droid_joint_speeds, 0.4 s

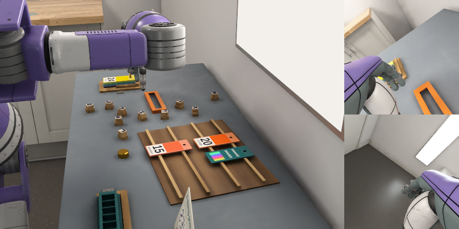R joints 154 26 -78 132 -86 100 -74, 355 -9 281, 0 0 -100, 100 0 0, 96, tips 15 -12 123, 21 106 124, 4 106 125, -13 107 122. L joints 108 85 110 106 -78 -47 -14, -317 490 65, -1 1 -100, 100 2 -1, 62, tips 15 -8 124, 24 -85 125, 6 -86 126, -10 -40 66. Torso joints 357. Base. Camera 904 380 532, -89 15 -43, 18 98 -3

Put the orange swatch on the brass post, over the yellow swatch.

[0.00, 0.00, 0.00, 0.00, 0.00, 0.00, 0.00, 0.00, 0.000, 0.000, 0.000, 0.000, 0.000, 0.000, 0.000, 0.000, 0.000, 0.000, 0.000, 0.000, -0.15, -0.76, -0.06, 0.21, -0.30, -0.22, 0.78, 0.35, 0.000, 0.000, 0.000, 0.000, 0.000, 0.000, 0.000, 0.000, 0.000, 0.000, 0.000, 0.000, -0.001, 0.000, 0.000, 0.000]
